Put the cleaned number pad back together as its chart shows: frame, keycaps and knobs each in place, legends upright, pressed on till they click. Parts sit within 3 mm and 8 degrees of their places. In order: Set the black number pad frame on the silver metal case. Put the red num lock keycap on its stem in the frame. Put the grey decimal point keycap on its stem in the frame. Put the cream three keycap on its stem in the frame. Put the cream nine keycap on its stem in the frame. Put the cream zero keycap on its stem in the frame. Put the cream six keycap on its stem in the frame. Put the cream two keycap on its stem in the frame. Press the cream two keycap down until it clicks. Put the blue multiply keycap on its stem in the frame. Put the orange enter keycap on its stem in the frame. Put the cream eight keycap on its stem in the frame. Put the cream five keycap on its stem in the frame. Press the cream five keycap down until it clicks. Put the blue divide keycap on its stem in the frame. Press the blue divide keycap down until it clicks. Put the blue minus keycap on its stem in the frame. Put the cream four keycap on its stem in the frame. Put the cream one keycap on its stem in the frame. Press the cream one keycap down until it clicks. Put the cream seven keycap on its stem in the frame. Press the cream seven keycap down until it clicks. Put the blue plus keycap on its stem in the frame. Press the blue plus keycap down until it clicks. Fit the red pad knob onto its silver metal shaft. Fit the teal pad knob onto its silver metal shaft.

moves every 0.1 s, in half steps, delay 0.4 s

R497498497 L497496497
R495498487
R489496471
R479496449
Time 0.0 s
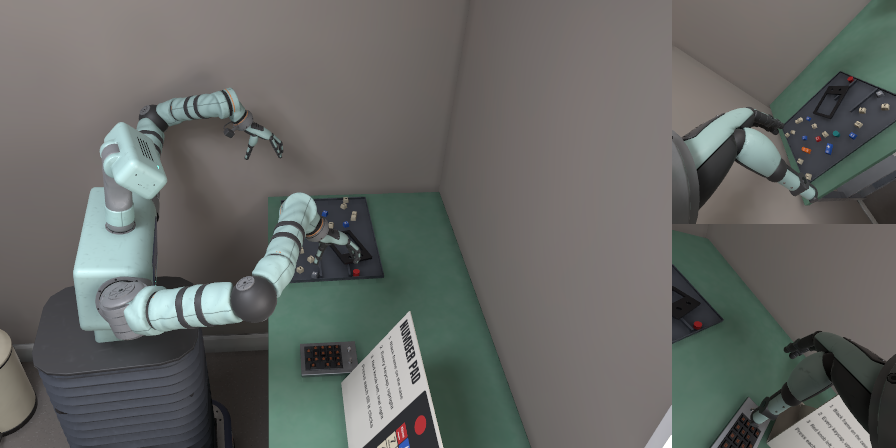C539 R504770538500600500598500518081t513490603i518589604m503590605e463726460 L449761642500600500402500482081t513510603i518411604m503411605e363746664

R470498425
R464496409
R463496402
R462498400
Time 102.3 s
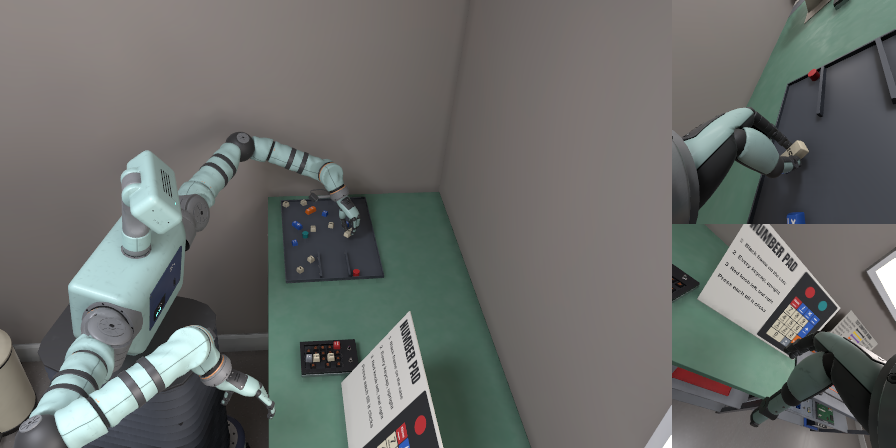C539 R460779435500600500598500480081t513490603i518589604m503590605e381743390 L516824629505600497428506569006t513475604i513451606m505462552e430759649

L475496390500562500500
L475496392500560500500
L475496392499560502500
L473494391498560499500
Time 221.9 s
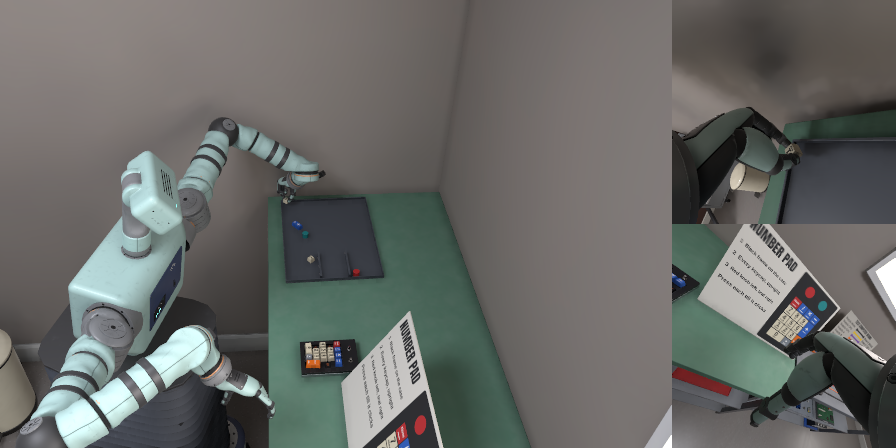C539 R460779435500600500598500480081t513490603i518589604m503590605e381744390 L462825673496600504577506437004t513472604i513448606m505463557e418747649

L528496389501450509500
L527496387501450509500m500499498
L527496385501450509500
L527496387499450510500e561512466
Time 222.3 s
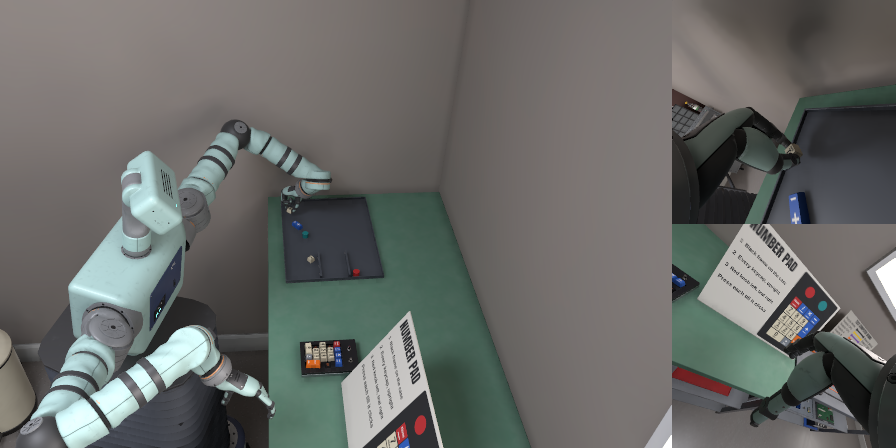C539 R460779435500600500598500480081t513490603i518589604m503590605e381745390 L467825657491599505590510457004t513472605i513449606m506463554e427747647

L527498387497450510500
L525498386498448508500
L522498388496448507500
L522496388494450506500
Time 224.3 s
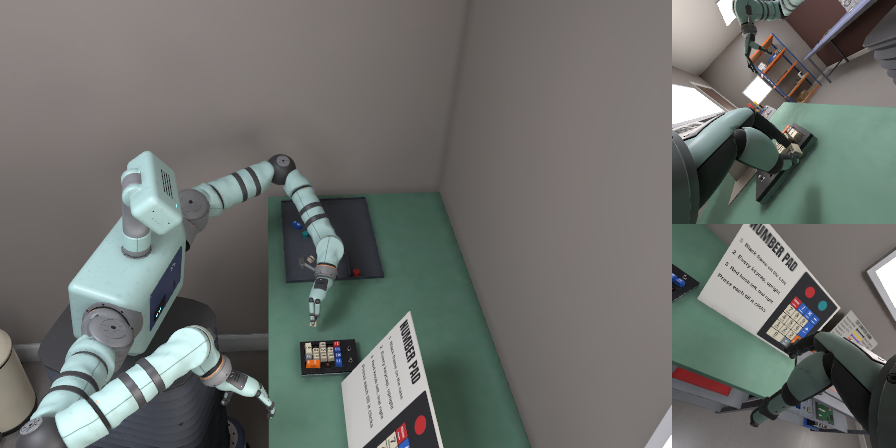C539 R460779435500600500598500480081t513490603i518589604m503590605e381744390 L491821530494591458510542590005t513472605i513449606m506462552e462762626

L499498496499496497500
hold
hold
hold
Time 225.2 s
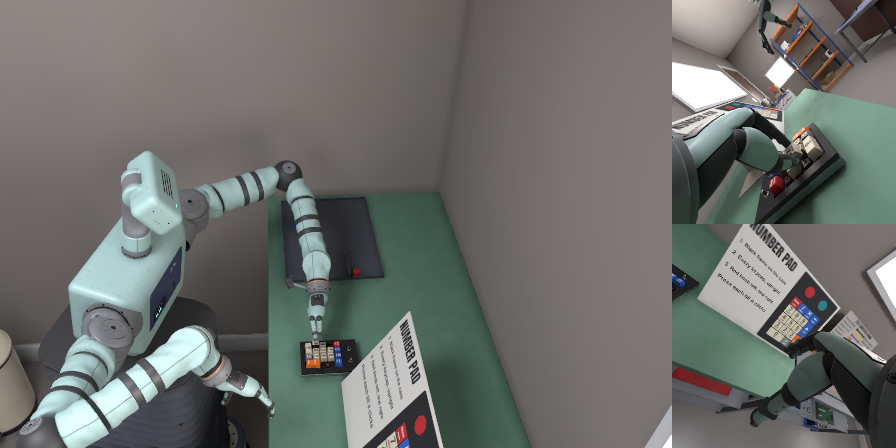C539 R460779434500600500598500480081t513490603i518589604m503590605e381744390 L493821517505589454492546588005t513472605i513449606m506462552e467763619

L499504502
L497500501t501495499i501504499m500500503
hold
Lt501496499
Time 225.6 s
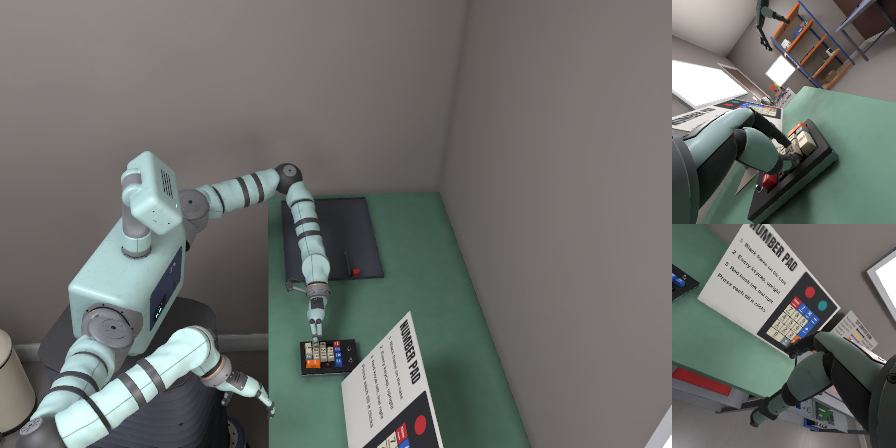C539 R460779435500600500598500480081t513490603i518589604m503590605e381744390 L493824517505589454490546588005t512473605i513449606m506462554e467765619

Lm500500501
hold
Lt500497499i500503499
L498498499t500499500i500501500
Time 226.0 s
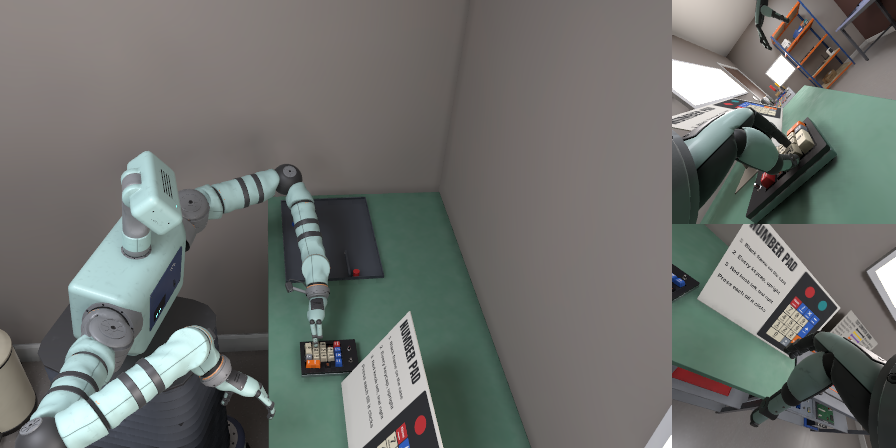C539 R460779435500600500598500480081t513490603i518589604m503590605e381744390 L493825517505589454490546588005t512473605i513448606m506463557e467766619

Lt500501500i500499500
L498498499t500501500i500499500
Lt500502500i500498500
Lt500503500i500498500
Lt500506500i500496500m500500499
Lt500507500
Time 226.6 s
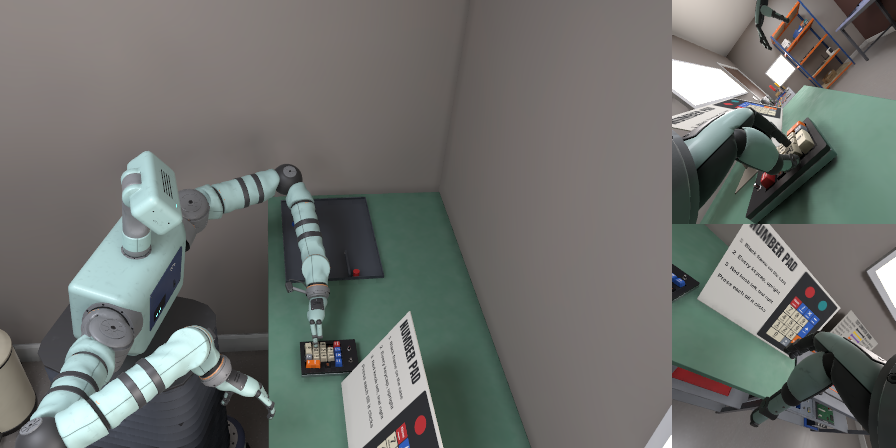C539 R460779435500600500598500480081t513490603i518589604m503590605e381744390 L493825517505589454490546588006t512473605i513447606m506463558e467766619

hold
Lt501507501
Lt501507501
L498496499t501508501
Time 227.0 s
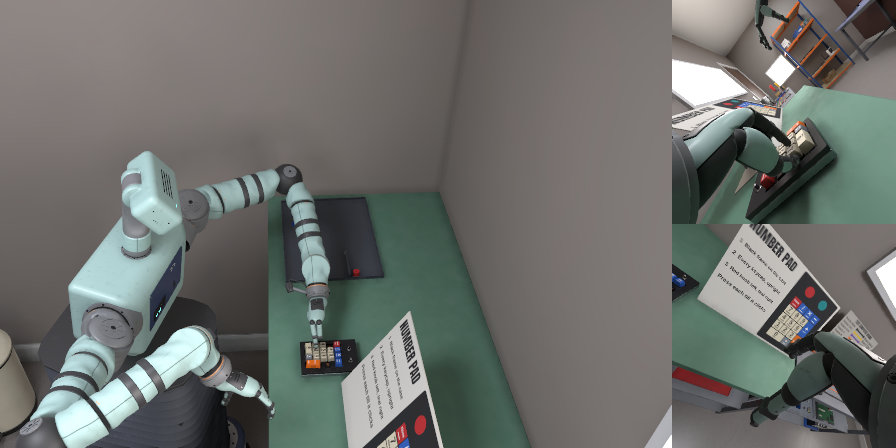C539 R460779434500600500598500480081t513490603i518589604m503590605e381744390 L493825517505589454490546588009t512474604i513444606m506463557e467766619

L497494497
L495494496t500507501
L497494497502500501500
L496488499508500502500
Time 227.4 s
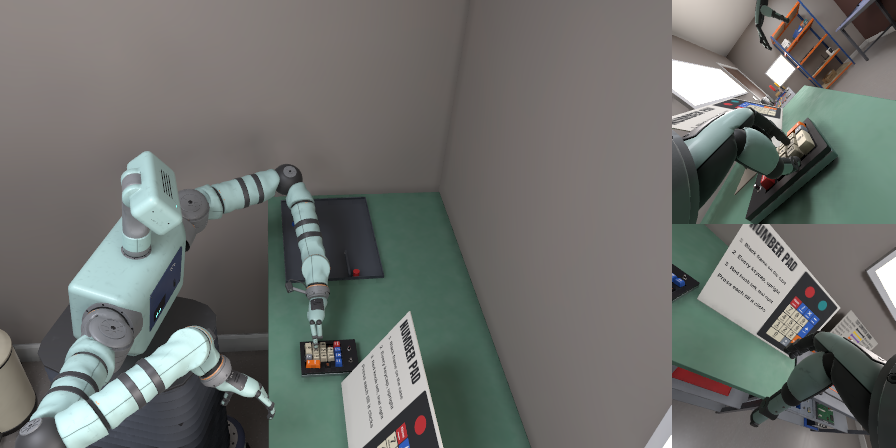C539 R460779434500600500598500480081t513490603i518589604m503590605e381744390 L493825516505589454490546588011t512477604i513442606m506463557e467766619

L499482497518502503500
L507480485534502504500t501497500i500501500m500500502
L515482473543502503500t501495500m500500504
L514486481531500501500t500494499m500500504
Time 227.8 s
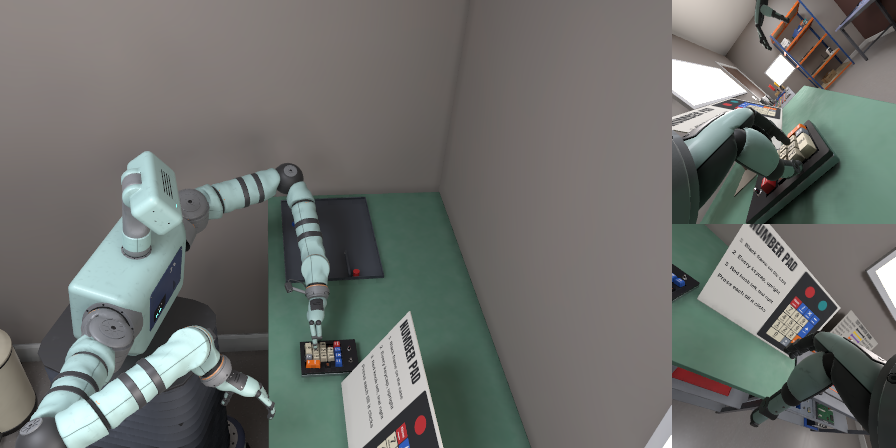C539 R460779435500600500598500480081t513490603i518589604m503590605e381744390 L492824516504590456490544589017t512482605i513442606m506463557e468765618

Lm500500502
Li500501499m499500502
Lt500499500
hold
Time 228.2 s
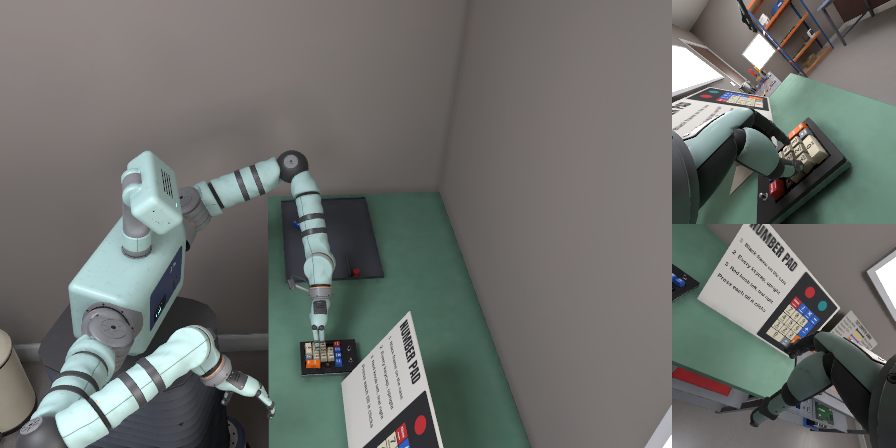C539 R460779434500600500598500480081t513490603i518589604m503590605e381744390 L494821512501598478491522597015t513481605i513443606m506463559e472744603

Li499500500m500500501
hold
L495498496501500498500
L493500496
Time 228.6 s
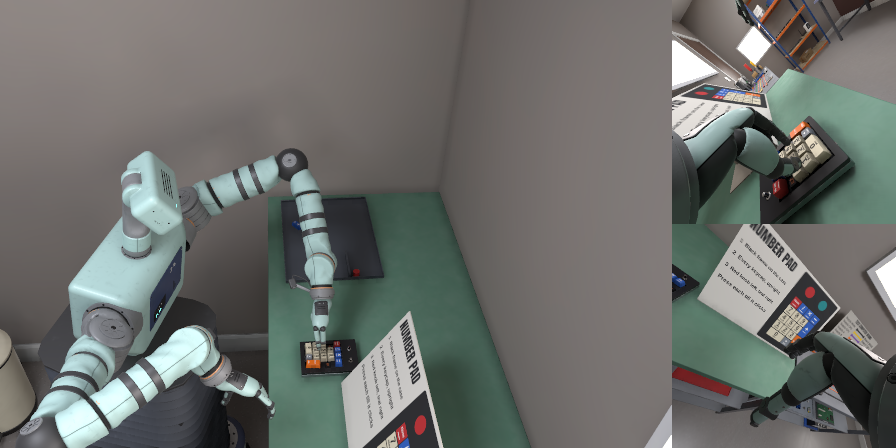C539 R460779435500600500598500480081t513490603i518589604m503590605e381744390 L495821513501598480490520598011t512478604i513444605m505463562e472739599

L494504498
L496508499
L498510499
L497514501
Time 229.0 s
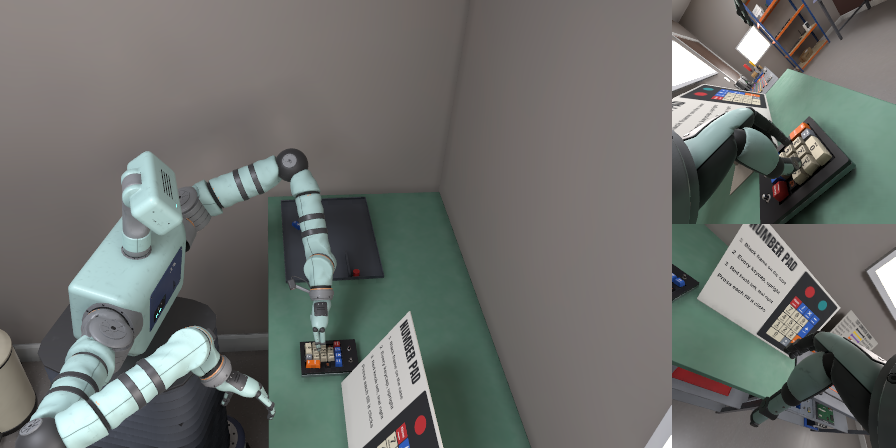C539 R460779434500600500598500480081t513490603i518589604m503590605e381744390 L494821512502598481490519598011t512477604i513444605m505463562e472739598

L497520501
L500520500t501502501
hold
Lt501504502
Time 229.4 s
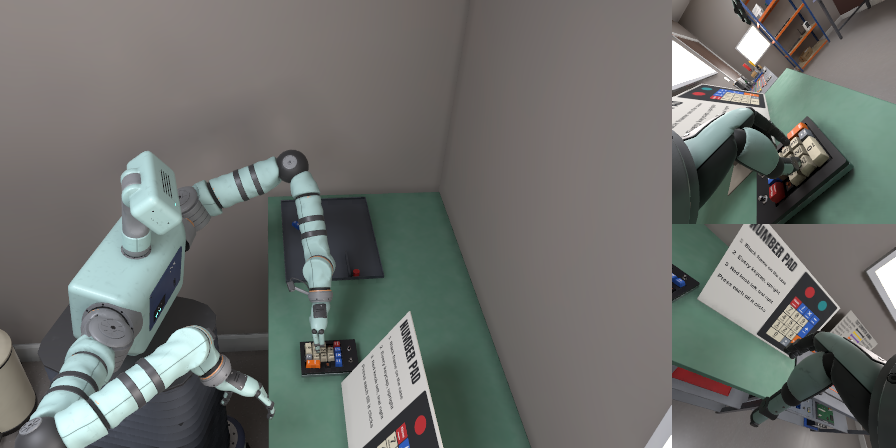C539 R460779435500600500598500480081t513490603i518589604m503590605e381744390 L494822512502598481490519598011t512476604i513444605m505463562e472740597

Lt501505502
hold
L499512497t501508502i500499500
L499500497t501509502
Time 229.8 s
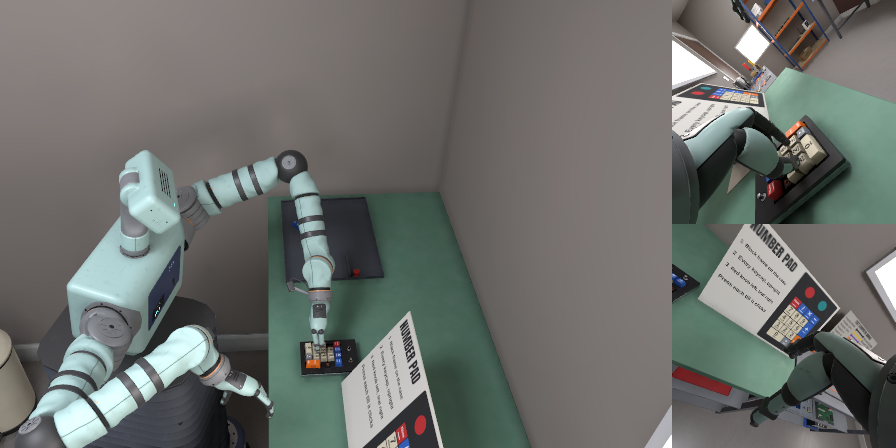C539 R460779435500600500598500480081t513490603i518589604m503590605e381744390 L494823512502598481490519598009t512474603i513444605m505463562e473740597

L499488497t501509502
L496476499t501508501
L496476513498502499500t500503500
L497488530500508500500t499497499
L499498556501516498500
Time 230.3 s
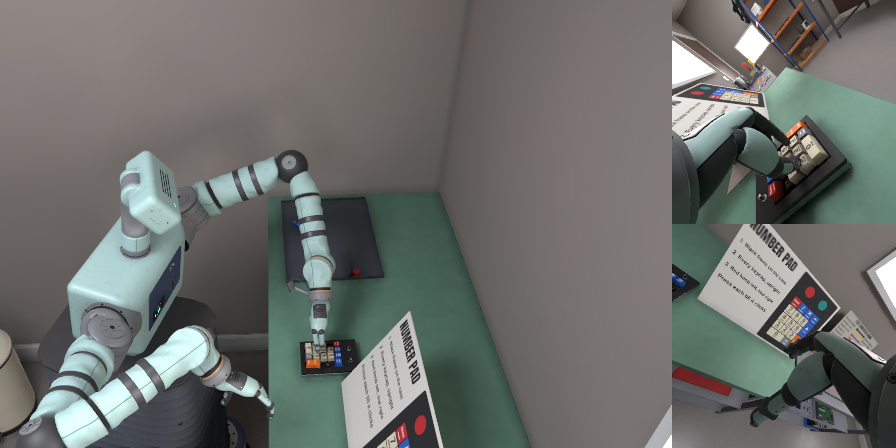C539 R460779434500600500598500480081t513490603i518589604m503590605e381745390 L494822512502598482490518598011t513477604i513443605m505463562e473740597

L504500583503522499500t499496499
L504500604504528501500
L501500613506532502500t500499500
L496498614506532500500
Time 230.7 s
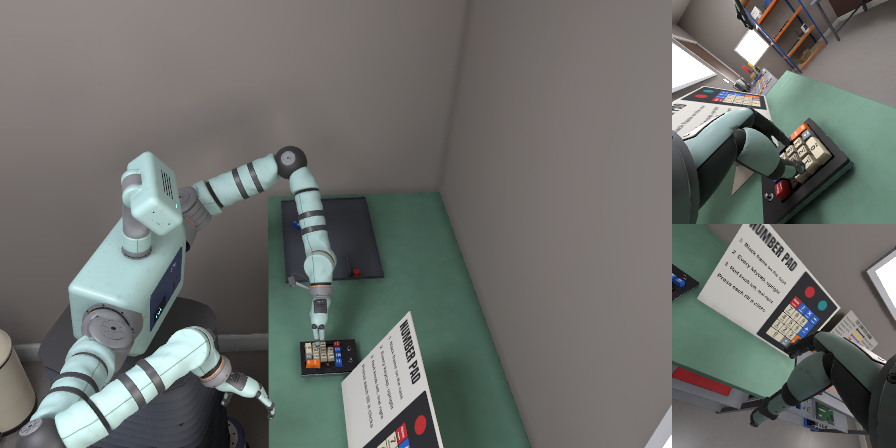C539 R460779434500600500598500480081t513490603i518589604m503590605e381744390 L494819514501598481493519598017t513483605i513443605m505463562e471738600

L494496613506532500500
L492498615506532500500
L490498614506532500500
L487498615506534500500
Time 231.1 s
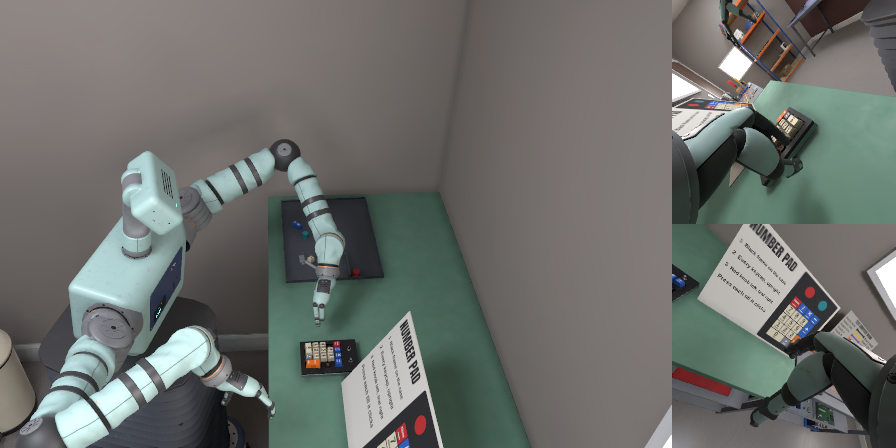C539 R460779435500600500598500480081t513490603i518589604m503590605e381744390 L495820535498599484513516598014t513479604i513443605m505463562e465742616

L484498614506534500500
L482498614506532500500
L478498612507532498500
L478498604505532497500
